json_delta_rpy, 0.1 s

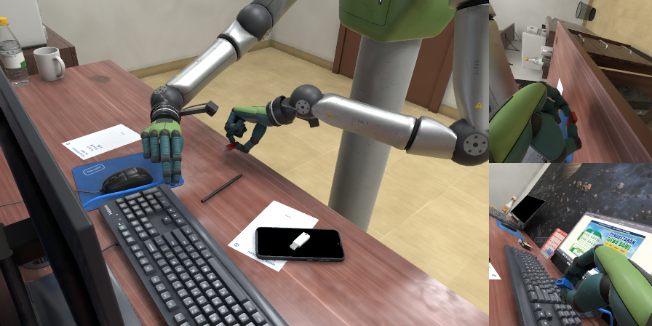R 638 190 100, 19 70 -69, 20 66 73, 6, tips 15 34 124, 24 55 125, 6 56 125, -10 43 55, -22 42 51. L 456 40 44, 62 2 -79, -21 97 -14, 5, tips 18 -32 106, 18 -60 108, 7 -44 66, -10 -42 58, -22 -41 53. Camera 761 808 558, -33 -76 -56, -92 38 4

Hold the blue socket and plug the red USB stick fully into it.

{"right": {"position": {"x": 0.0, "y": 0.1, "z": 0.0}, "grip": 0.00}, "left": {"position": {"x": -8.3, "y": 11.2, "z": 5.6}, "rotation": {"roll": -3.5, "pitch": 0.0, "yaw": -2.2}, "grip": 0.00, "thumb": {"thumb_x": -0.1, "thumb_y": -1.7, "thumb_z": -0.1}, "index": {"index_x": 0.1, "index_y": 1.8, "index_z": -1.3}, "ring": {"ring_x": 0.1, "ring_y": -0.3, "ring_z": -1.0}}}
